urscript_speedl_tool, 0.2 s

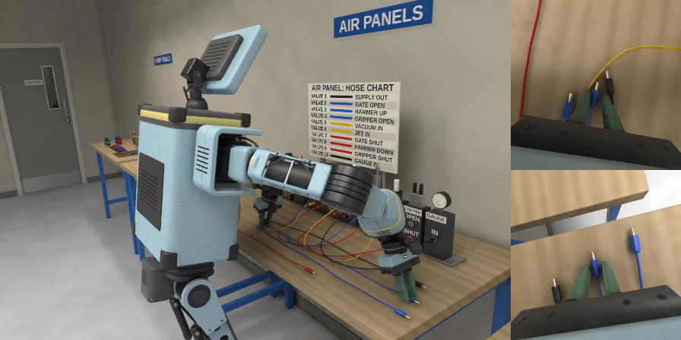R 387 606 925, 19 93 -32, -84 -1 -54, 22. L 8 604 1514, -18 93 33, 88 -1 48, 23. Base. Camera 1471, -1 24 97, 100 5 0

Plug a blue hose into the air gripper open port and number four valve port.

speedl(in_tool([-0.002, 0.003, 0.001, 0.00, 0.01, 0.01]), a=5) # right
rq_move(255) # right
speedl(in_tool([0.001, -0.001, -0.003, 0.01, 0.02, 0.01]), a=5) # left
rq_move(255) # left
set_base([0.000, 0.000, 0.00])
